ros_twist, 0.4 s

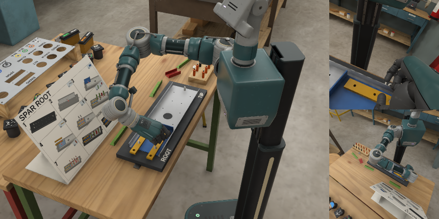R 333 -14 64, -28 -24 -93, -86 49 14, 14, tips 18 27 106, 18 67 108, 6 44 74, -10 41 65, -22 39 59. Base. Camera 411 949 1013, -8 -76 -64, -99 11 0

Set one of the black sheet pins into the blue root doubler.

twist: {linear: {x: -0.001, y: -0.001, z: 0.000}, angular: {x: 0.00, y: 0.00, z: 0.00}}
gripper: {position: 0.014}
thumb: {thumb_x: 0.000, thumb_y: 0.000, thumb_z: 0.000}
index: {index_x: 0.000, index_y: 0.000, index_z: 0.000}
middle: {middle_x: 0.000, middle_y: 0.000, middle_z: 0.000}
ring: {ring_x: 0.000, ring_y: 0.000, ring_z: 0.000}
little: {little_x: 0.000, little_y: 0.000, little_z: 0.000}
cmd_vel: {linear: {x: -0.031, y: 0.033}, angular: {z: -0.227}}
